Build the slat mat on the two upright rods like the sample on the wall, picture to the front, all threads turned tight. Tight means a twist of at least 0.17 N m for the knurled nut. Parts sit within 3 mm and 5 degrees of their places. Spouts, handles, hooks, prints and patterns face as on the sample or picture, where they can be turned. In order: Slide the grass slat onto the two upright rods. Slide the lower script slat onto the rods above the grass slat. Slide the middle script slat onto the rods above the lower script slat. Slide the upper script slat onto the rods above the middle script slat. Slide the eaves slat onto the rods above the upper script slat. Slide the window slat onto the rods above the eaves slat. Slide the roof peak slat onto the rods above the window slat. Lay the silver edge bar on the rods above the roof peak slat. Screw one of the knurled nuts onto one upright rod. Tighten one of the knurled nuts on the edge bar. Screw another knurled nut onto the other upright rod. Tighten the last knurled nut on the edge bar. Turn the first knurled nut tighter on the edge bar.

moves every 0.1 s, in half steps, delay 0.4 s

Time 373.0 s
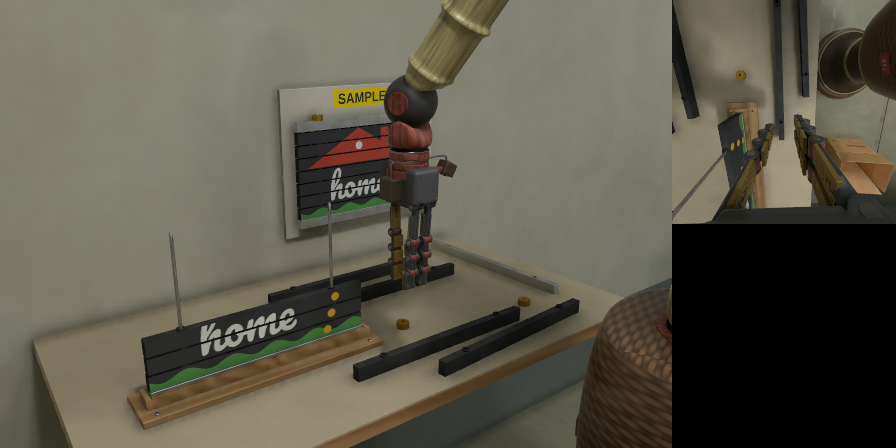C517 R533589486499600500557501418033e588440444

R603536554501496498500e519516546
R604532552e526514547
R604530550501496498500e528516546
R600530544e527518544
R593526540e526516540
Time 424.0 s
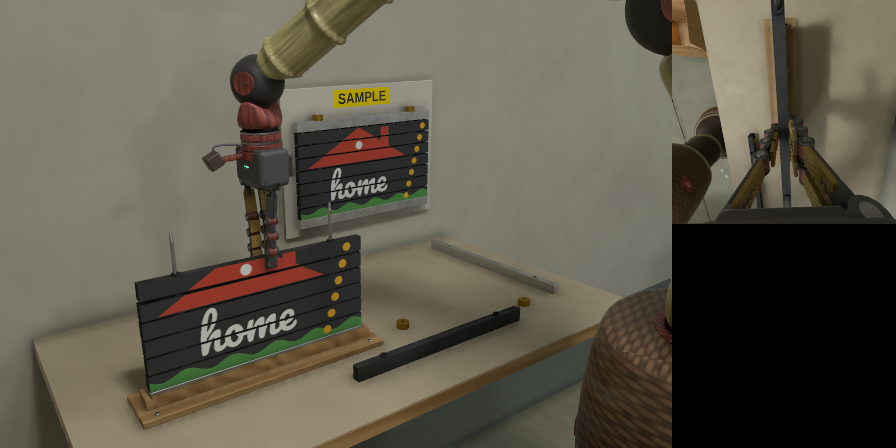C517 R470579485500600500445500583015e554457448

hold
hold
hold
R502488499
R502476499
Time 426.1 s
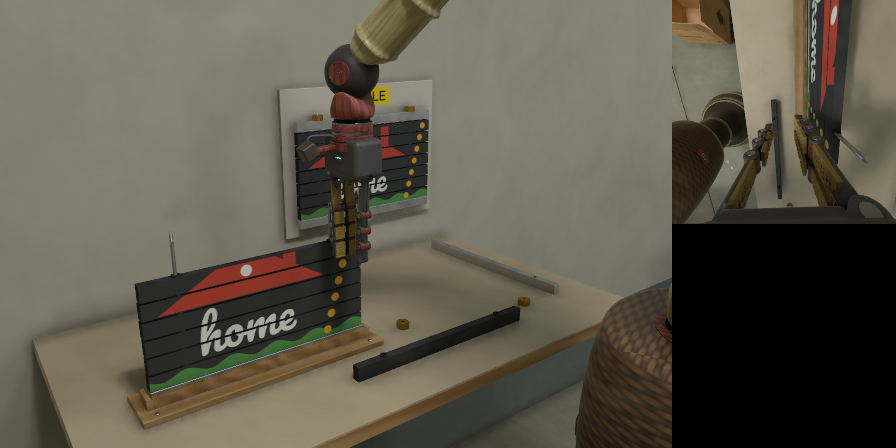C517 R510580484500600500445500583033e579442443

R576560533
R568554528
R558542523
R548534515
R532520510
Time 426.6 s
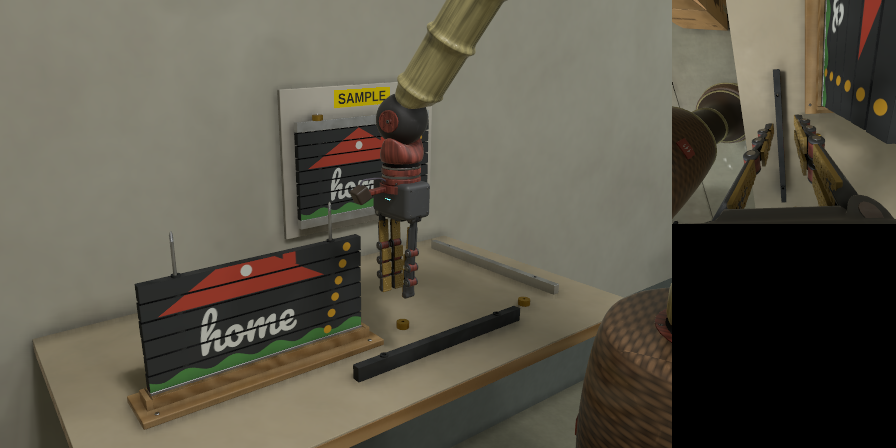C517 R529598492500600499445501583033e580447452

R520510505502498499500
R511502503
hold
hold
hold
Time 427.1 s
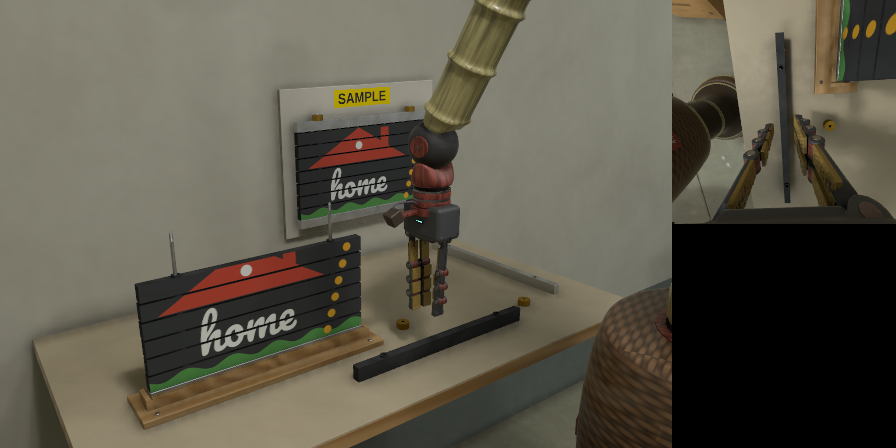C517 R539606496500600500444500583033e581449457

hold
R500498500
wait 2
R501498498
hold
R502498499
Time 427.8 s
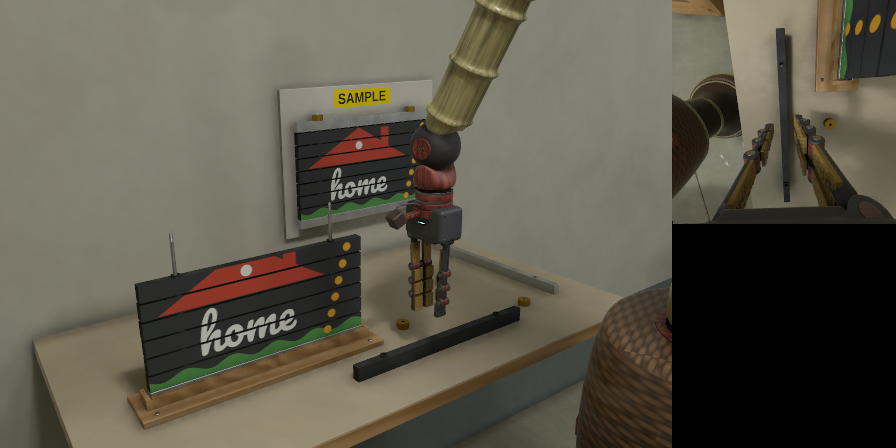C517 R540607496500600500444500583033e581450457

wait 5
R510502506
R520508511
R538520523
R548532530500502500500
R546546529
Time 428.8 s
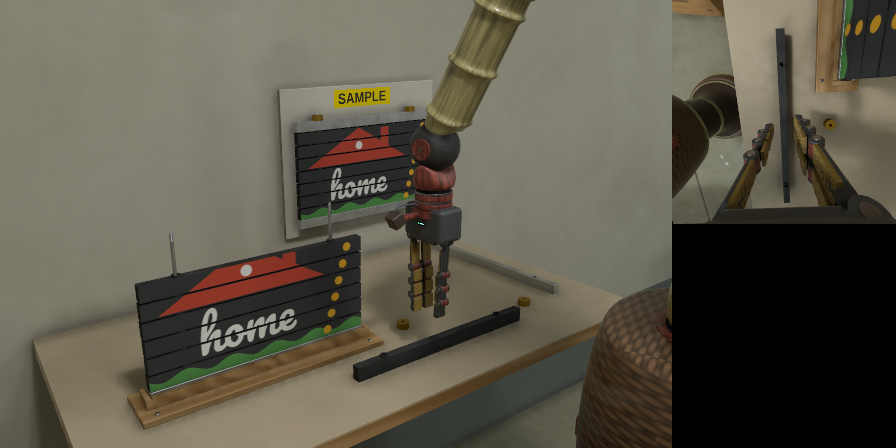C517 R540607496500600500444500583033e581450457

R535556521
R520554511
R507544504
R501528498
R501516498
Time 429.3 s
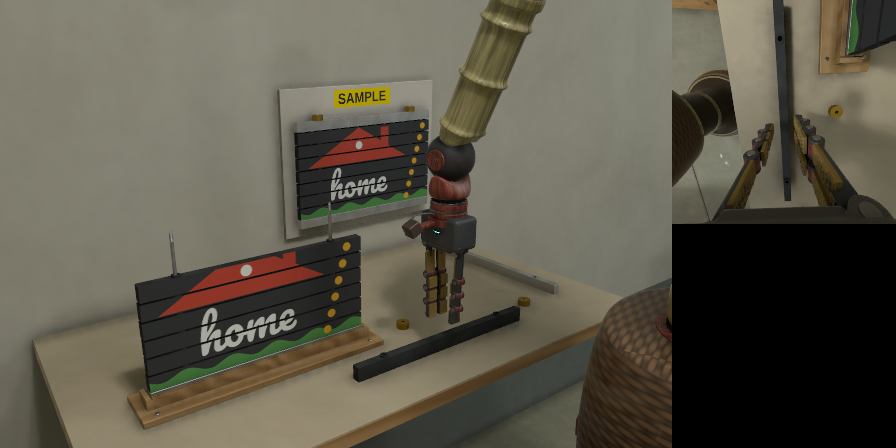C517 R548614502500600500445500584033e582453463

hold
R502500499
hold
hold
R500496500500500500467
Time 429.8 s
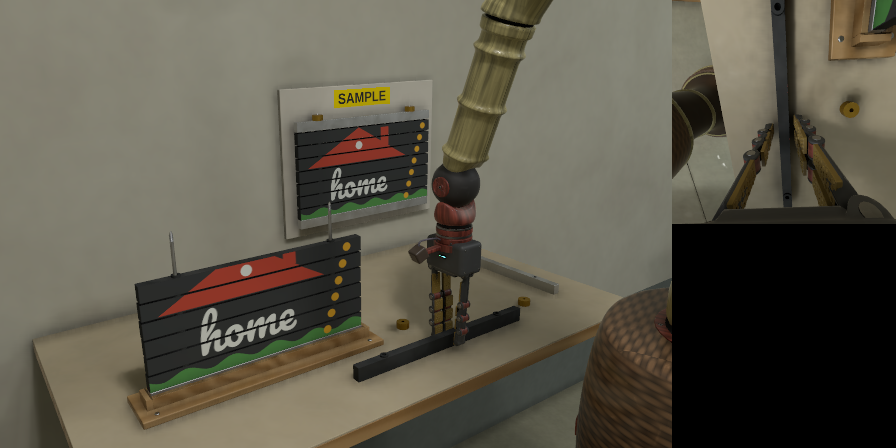C517 R550625503500600500445500583033e578460470

hold
hold
hold
hold
hold
hold
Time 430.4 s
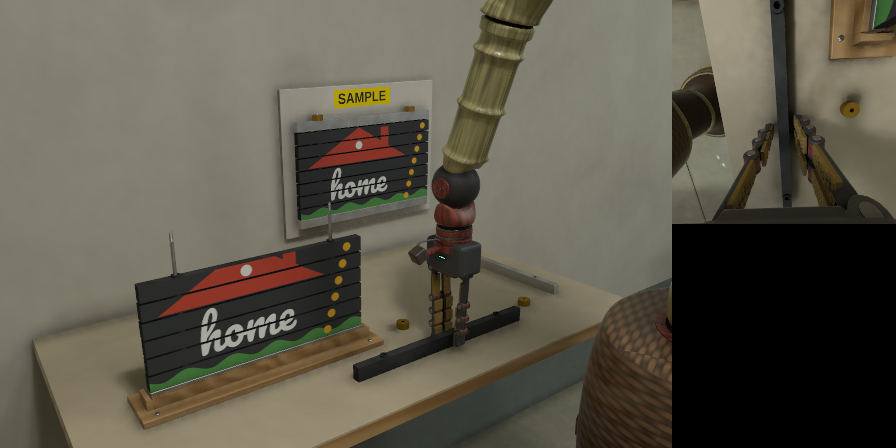C517 R550625503500600500445500583030e578460470

hold
hold
hold
R501478498
R501458498
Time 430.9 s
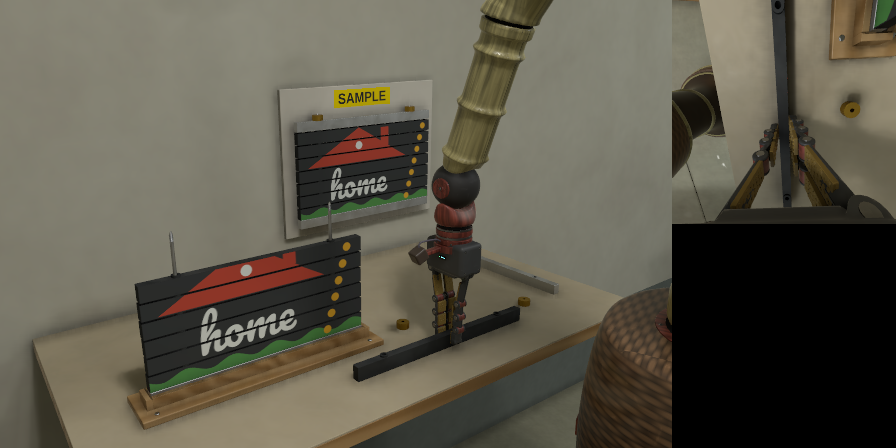C517 R550625503500600500445500583015e578460470

R498440499501498502500
R493434496500492500500
R475422493500482500500
R459410487500470500500
R448402484500462500500
R445404482498460501500
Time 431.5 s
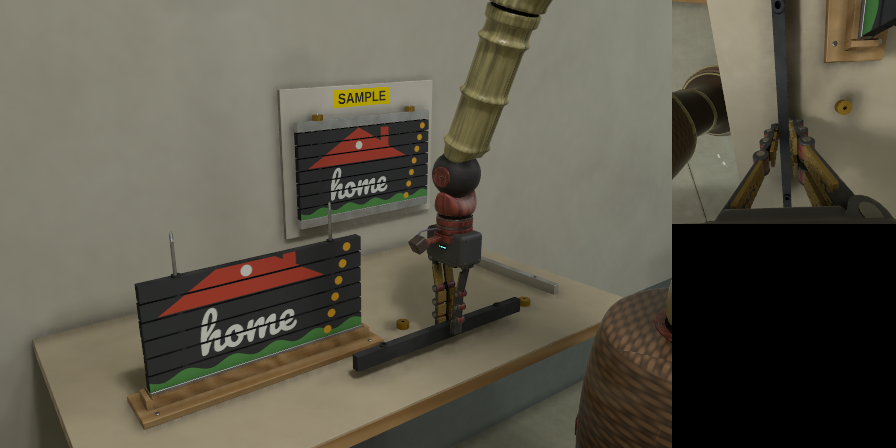C517 R550617503500600500444499583015e582454464

R445406482498458501500
R445408482498458501500
R446410484500458500500
R448412484500460500500
R448414484498460501500
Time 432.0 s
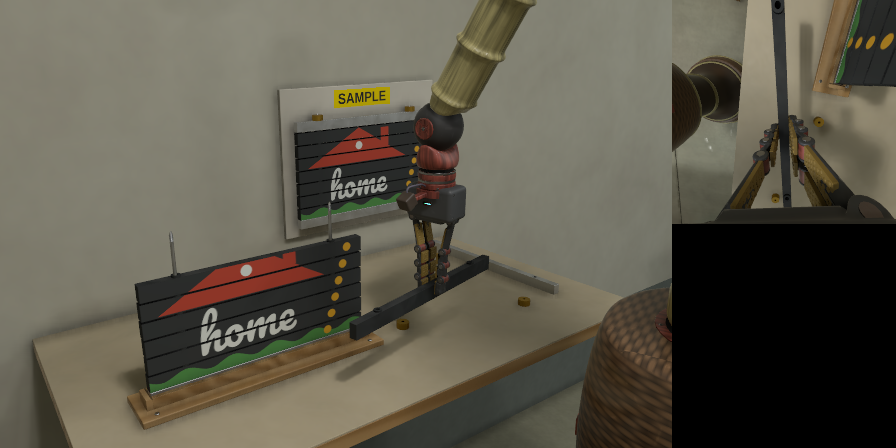C517 R539594500500600500423500563015e587444452

R448416484498460501500
R449420483498458501500
R452422485500458500500
R452426486500460500500
R456432485500460500500
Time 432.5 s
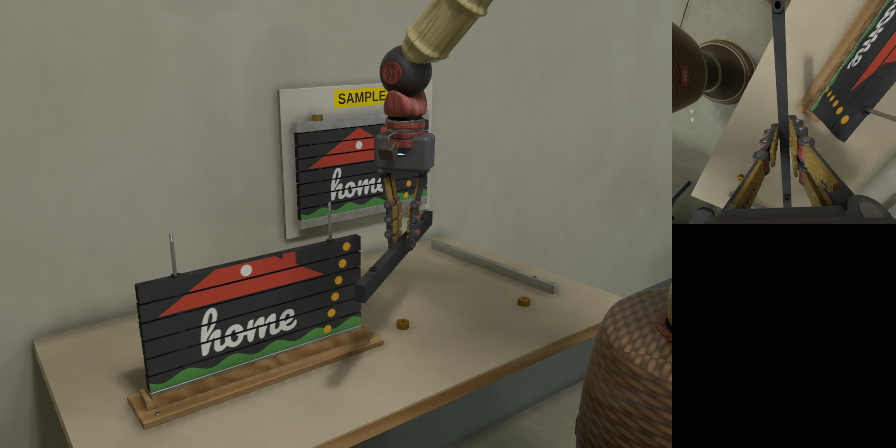C517 R525573495500600500405500531015e589438443

R459438487498460501500
R461444488498460501500
R464454490501460502500
R468464490501460502500
R474474491500460500500
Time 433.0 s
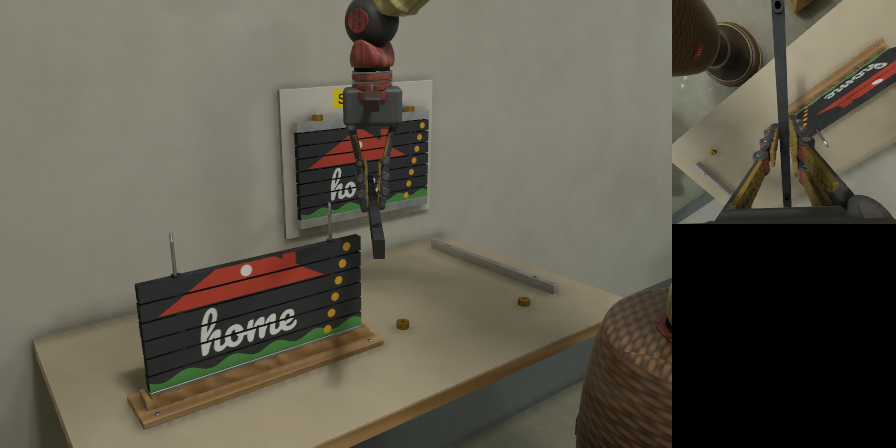C517 R512555491500600501400501494015e589436440

R477484494500460500500
R479492493500460500500
R480494495498458501500
R480492495498460501500
R480492495501460502500
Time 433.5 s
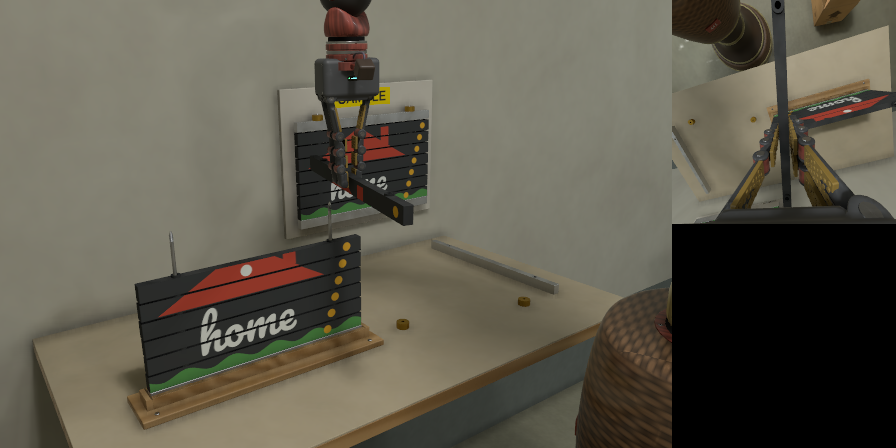C517 R503546489500600500409501459015e586436439

R479492493501460502500
R481492493500460500500
R482494495500460500500
R482494497500460500500
R482494495500460500500
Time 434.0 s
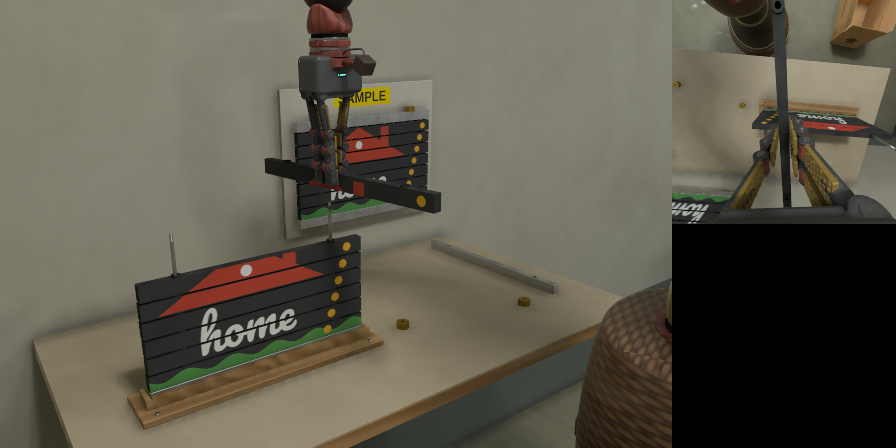C517 R497545487500600500430500429015e582437440

R482496495500460500500
R482496495501460502500
R484496496501460502500
R486496496500460500500
R484496494500460500500
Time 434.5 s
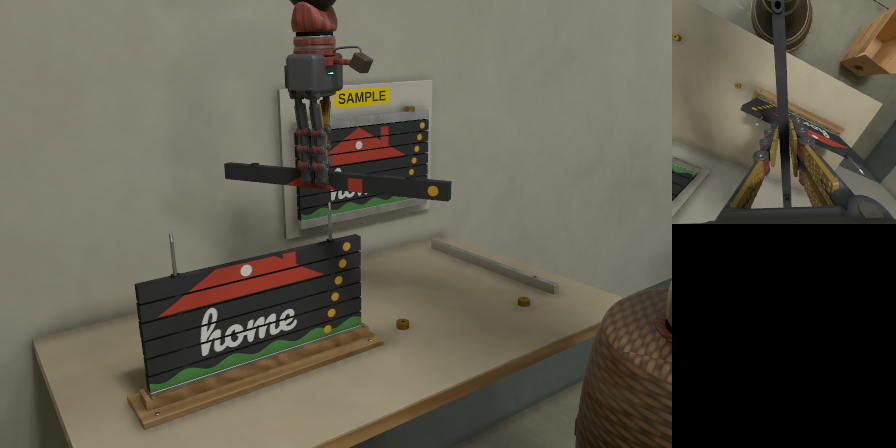C517 R491544486500600500460500408015e578439440

R482496495500460500500
R484496494500460500500
R486498494500460500500
R484496494500460500500
R484494496500460500500
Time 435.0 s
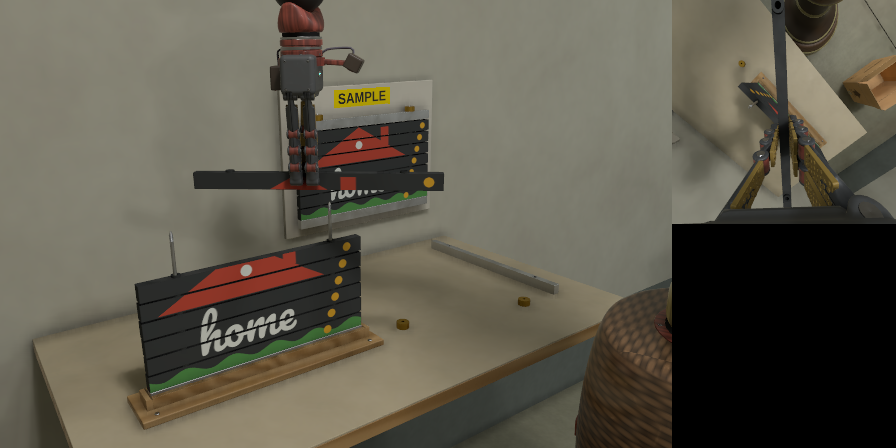C517 R486545485500600500492500400015e576440441

R484494496500460500500
R484494494500460500500
R484492494501462502500
R488490495501472502500
R493490498500482500500
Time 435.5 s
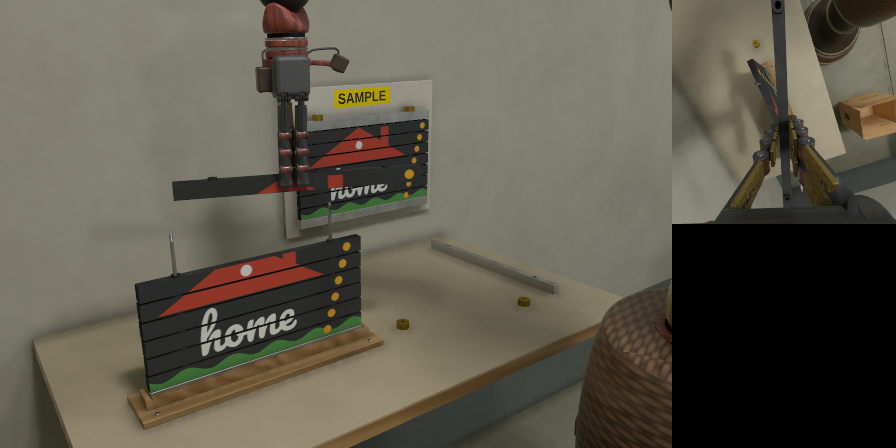C517 R481545483500600500531500405015e571442441

hold
hold
hold
R504496499500498500500
hold
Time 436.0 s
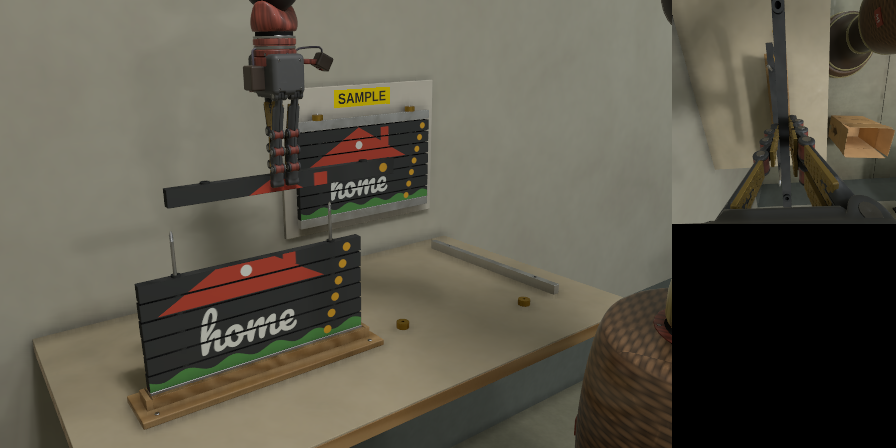C517 R477544482500600500555500416015e569443441

hold
hold
hold
R505494503
hold
hold
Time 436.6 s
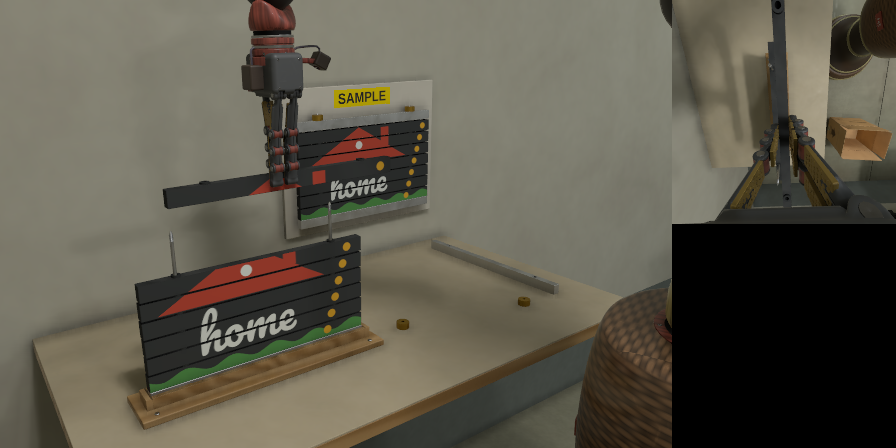C517 R477544482500600500555500417015e569443441

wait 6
R491500498501500502500
R476504494501500504500
R462512492504500505500
R456516490504500505500
R457520489504500505500
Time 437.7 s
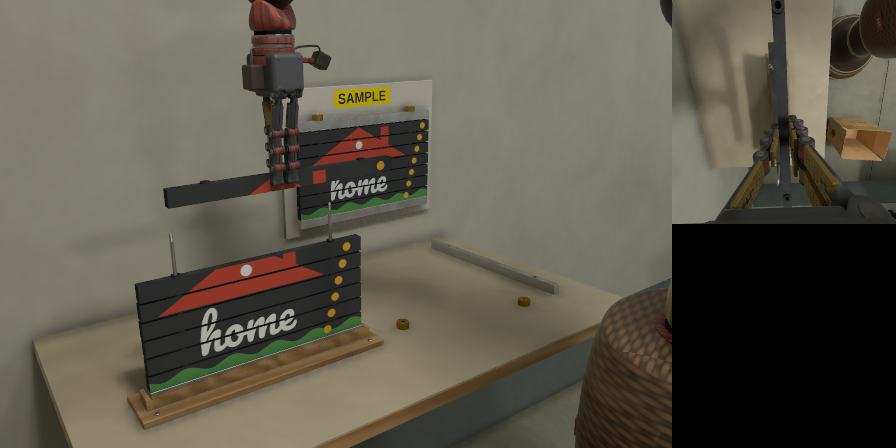C517 R477544482500600500555500417015e569443441

R467522493502500506500
R480522497
R491518498501500504500
R498514499
R501514498
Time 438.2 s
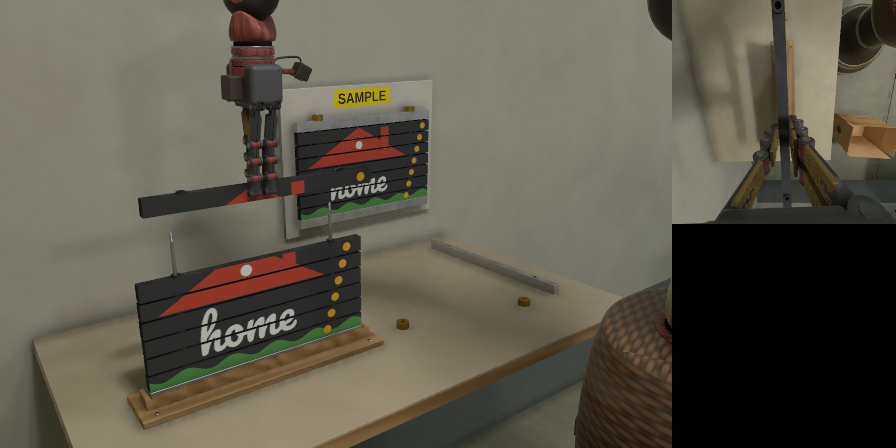C517 R466549480497600503555504417015e562448441

R504516499
R504518499
R504518499
R504516499
R506514498
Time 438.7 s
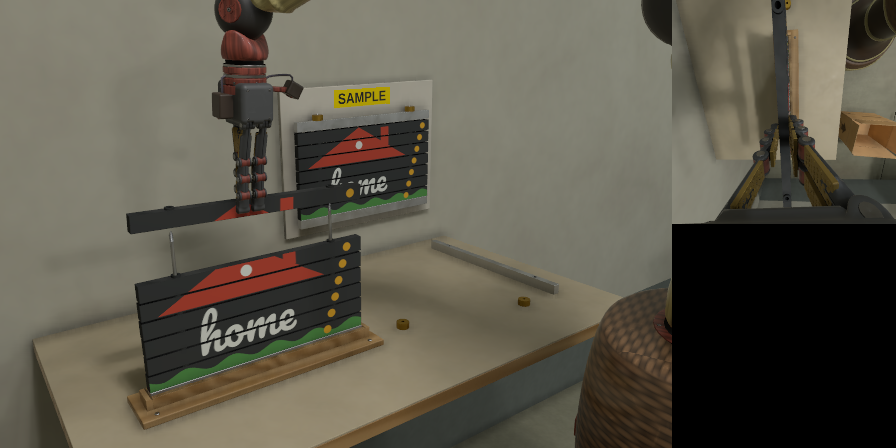C517 R464554480495600503555506417015e560450441

R506512500
R504506501
hold
hold
hold
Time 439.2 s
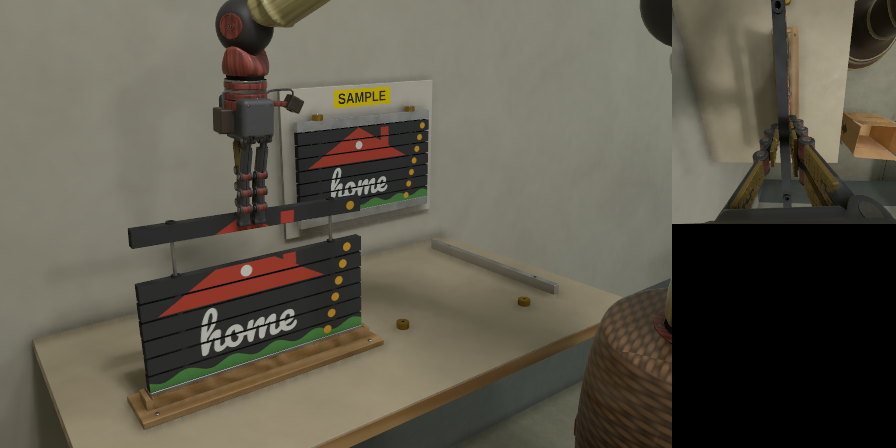C517 R464560479495600503555506417015e559451442

R499500502498500499500
R495508505497500497500
R497522505497500497500
R499532502
R504536499499500498500
R505532496499500496500
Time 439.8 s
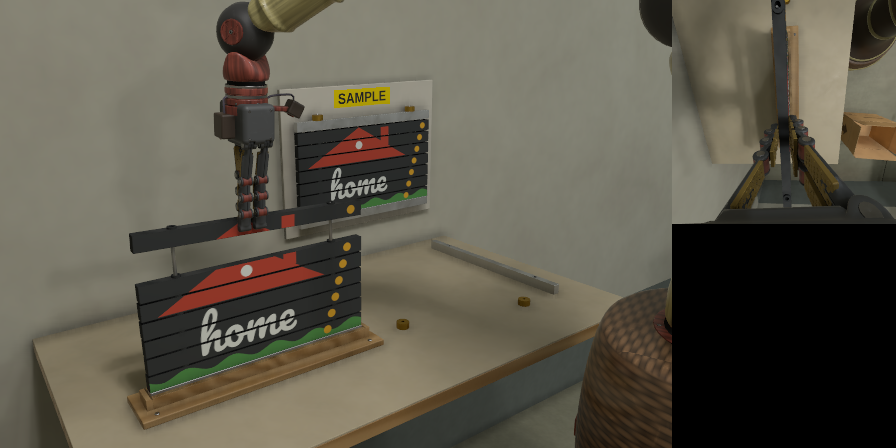C517 R464561480495600502555504417015e557452443

R506522498499500496500
R504514501497500497518
R504504501
R504496501500500500500
hold
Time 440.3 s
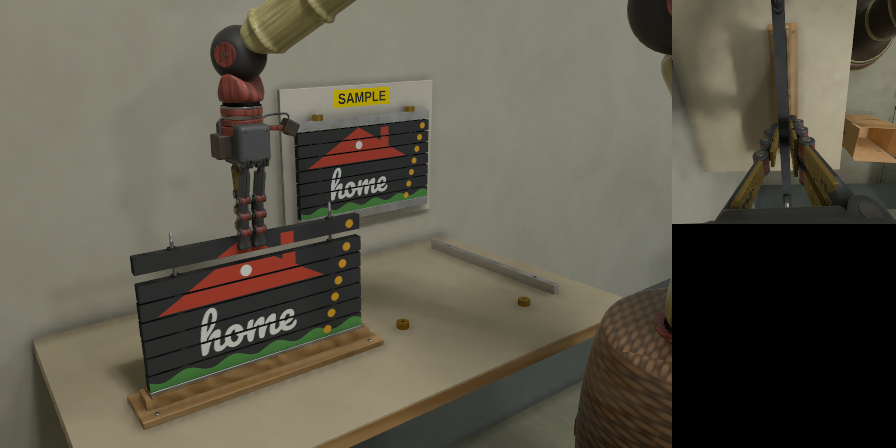C517 R463570480499600501555501417015e553456444

R504496499
hold
hold
hold
hold
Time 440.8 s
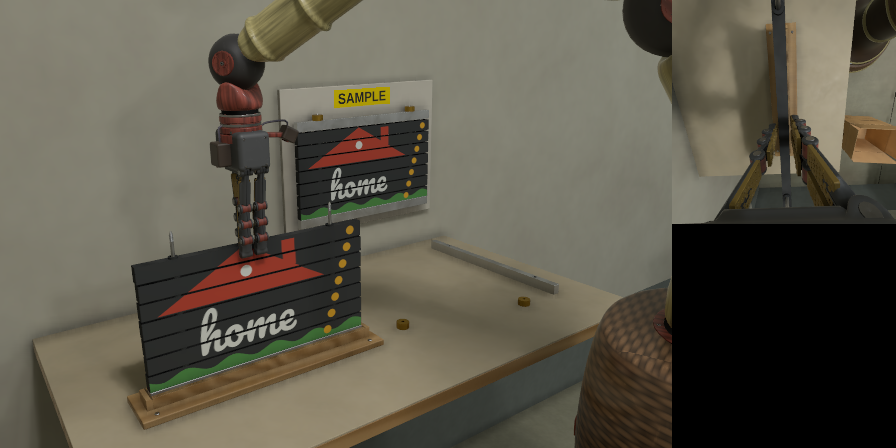C517 R463571480500600500555500417029e552457445

R504486499
R504474499
R504458501
R507448504
R521446515500504500500
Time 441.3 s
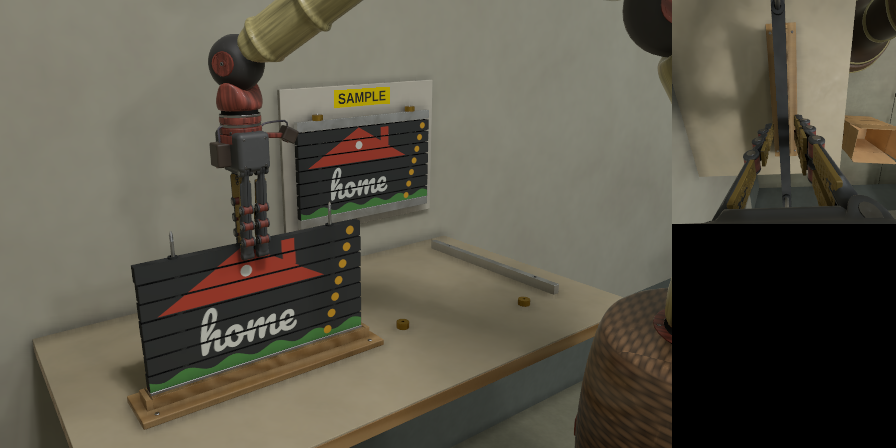C517 R463571480500600500555500417033e553457445

R541452526500506500500
R564454542500510500500
R580454554500512500500
R588456562500514500500
R591462565499514498500
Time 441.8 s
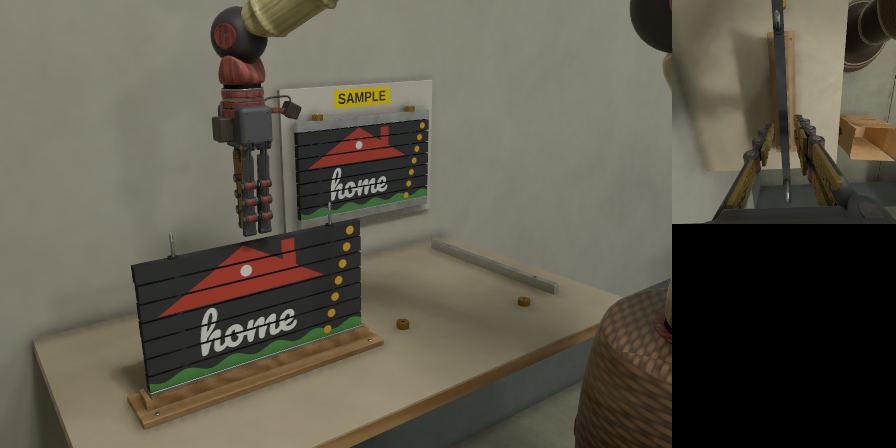C517 R467560482500600500554500416033e558452444

R594468567499516498500
R594476569499516498500
R594486569500518500500
R595496571500520500500
R594508573501522498500
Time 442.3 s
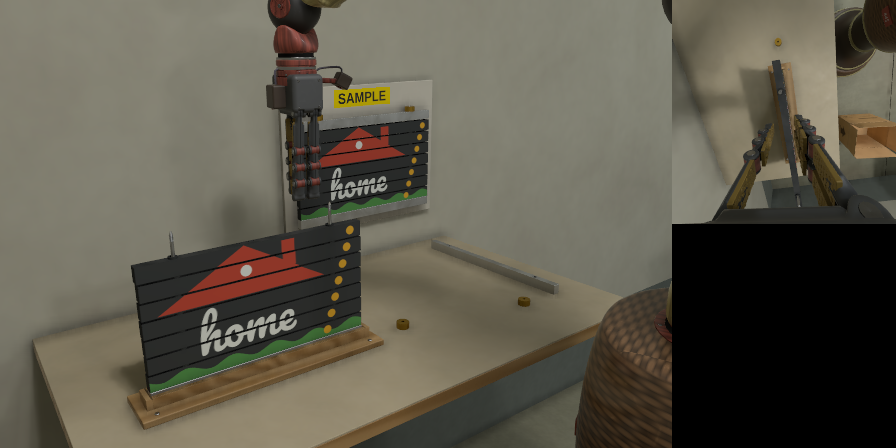C517 R486551496500600500544500410033e570445446

R590520574501522498500
R585534572501524498500
R582544570499526498500
R580552569502526499500
R577556567502526499500
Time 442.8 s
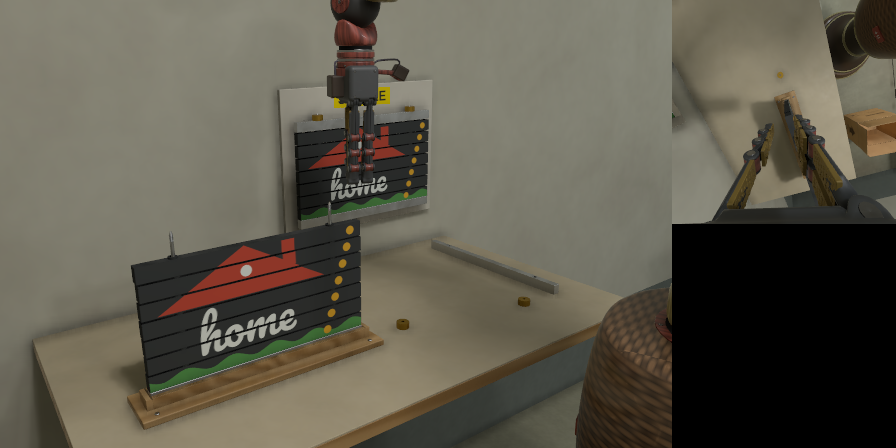C517 R512551516499600500526500403033e584440451

R575558566502528499500
R573560567502530499500
R574560568502530499500
R574554568502530499500
R576550570501532498500
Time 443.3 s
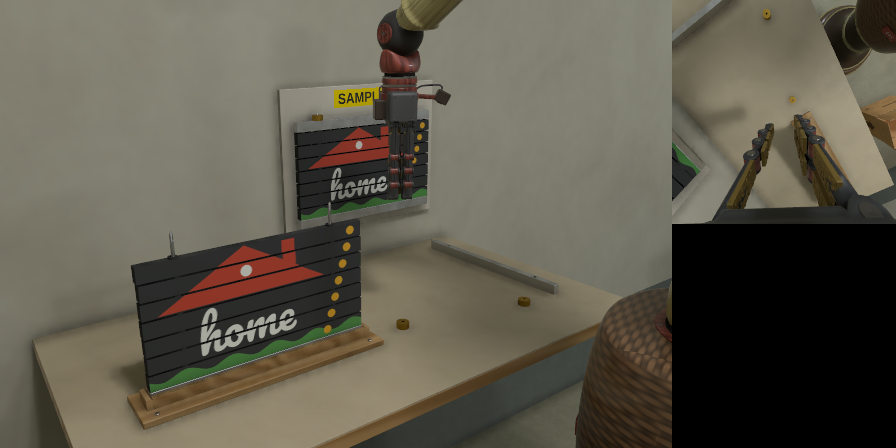C517 R532565533499600499503499400033e588444461

R578548569502534499500
R578546571502534499500
R578544571502534499500
R577542572502536499500
R578546569502536499500
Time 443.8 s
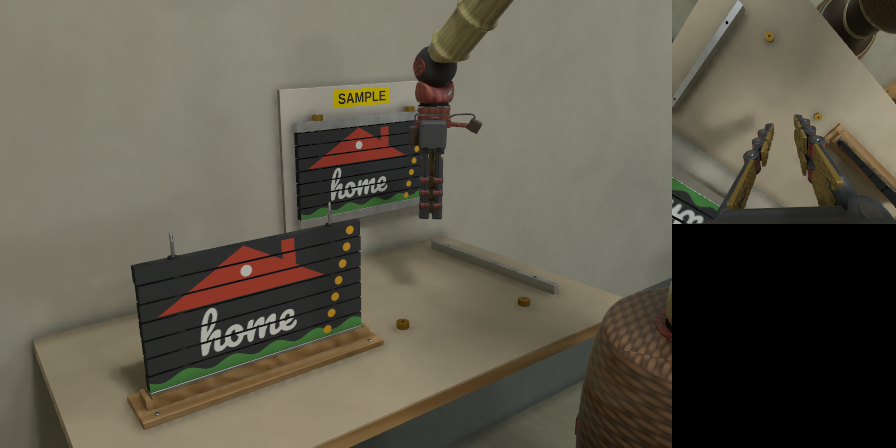C517 R551579551500600499475499403033e592451475

R578546569502536499500
R578546569501536498500
R575544568501536498500
R575546568502536499500
R572544563502534499500
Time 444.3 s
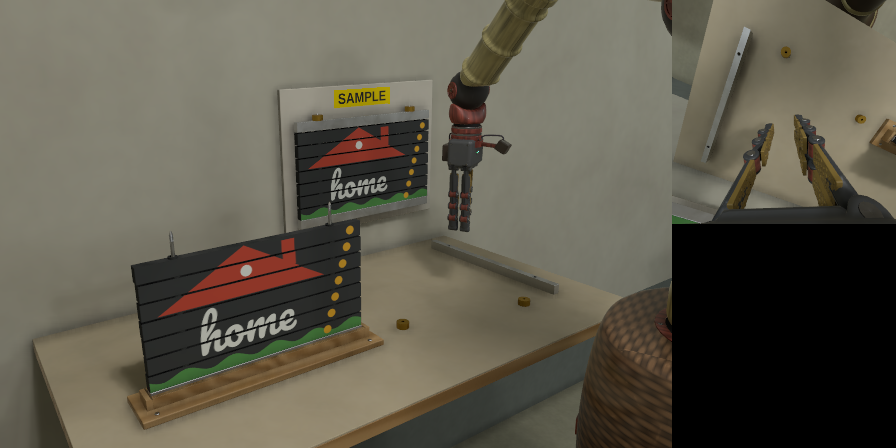C517 R571592570499600499446499416033e598461490

R566540558502530499500
R555532547502524499500
R542522538504520499500
R528512525504514499500
R516504514502508499500
